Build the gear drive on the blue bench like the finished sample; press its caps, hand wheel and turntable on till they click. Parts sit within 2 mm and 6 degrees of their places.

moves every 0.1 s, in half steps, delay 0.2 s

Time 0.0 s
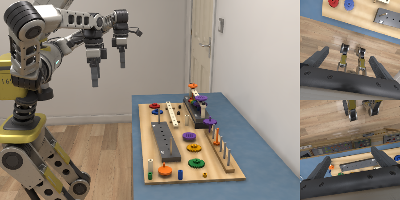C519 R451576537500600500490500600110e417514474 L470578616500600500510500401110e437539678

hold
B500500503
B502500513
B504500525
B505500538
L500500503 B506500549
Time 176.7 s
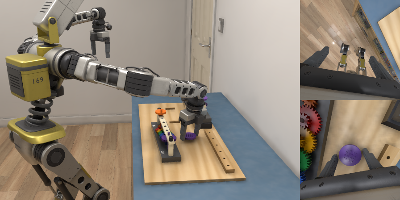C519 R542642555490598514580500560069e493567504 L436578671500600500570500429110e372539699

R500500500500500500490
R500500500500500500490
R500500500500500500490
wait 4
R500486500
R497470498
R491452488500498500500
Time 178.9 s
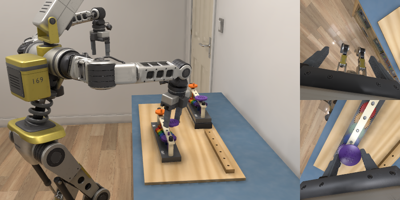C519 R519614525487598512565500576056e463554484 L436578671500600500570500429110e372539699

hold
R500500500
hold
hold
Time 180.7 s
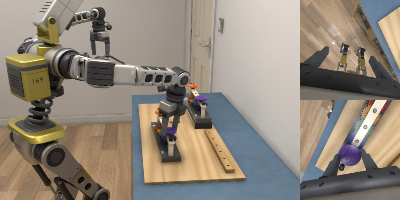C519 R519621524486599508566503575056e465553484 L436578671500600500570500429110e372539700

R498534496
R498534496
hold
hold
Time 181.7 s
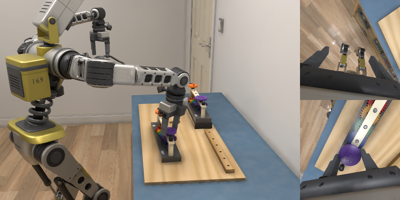C519 R519622524486599508566503575056e465553484 L436578671500600500570500429110e372539699

hold
R502498501
R500484500
R500466500500500500540
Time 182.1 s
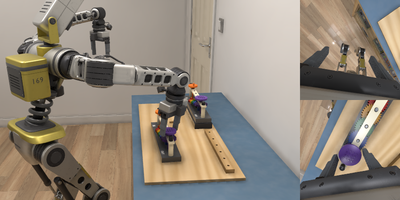C519 R518621523486599507566504575067e465553484 L436578671500600500570500429110e372539699

R499442502500500500540e492500497
R494424501500500500540e491504495
R471414498499500502514
R450416496
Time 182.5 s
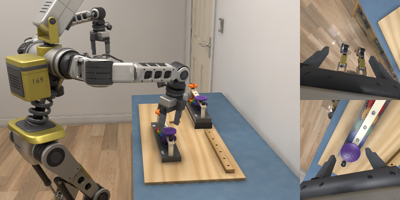C519 R518612524486599507566504575107e463553484 L436578671500600500570500429110e372539699

R435436495500500500500
R434458494e441480488
R447476497e449472494
R466488499e467480497
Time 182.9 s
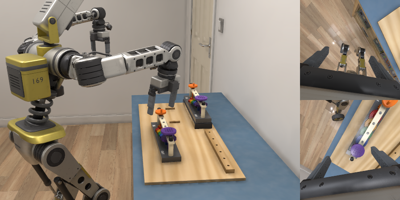C519 R507597523486599507566504575110e452550481 L436578671500600500570500429110e372539699

R484496501e486492499
hold
R500500500
hold
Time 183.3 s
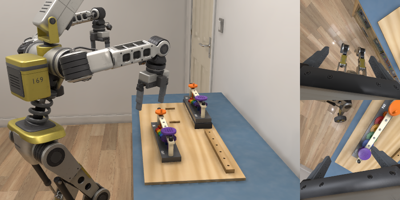C519 R501594523486599507566504575110e448547481 L436578671500600500570500429110e372539699

hold
hold
hold
hold
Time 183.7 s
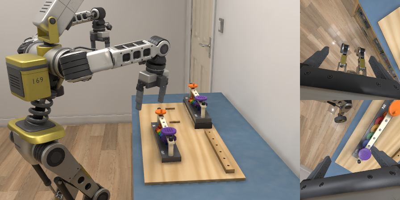C519 R501594523485599507566504575110e448547481 L436578671500600500570500429110e372539699

hold
hold
hold
hold
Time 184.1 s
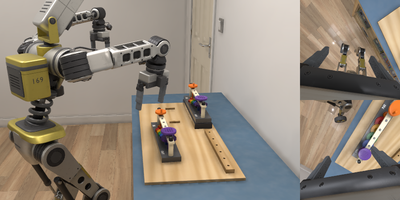C519 R501594523485599507566504575110e448547481 L436578671500600500570500429110e372539700

done
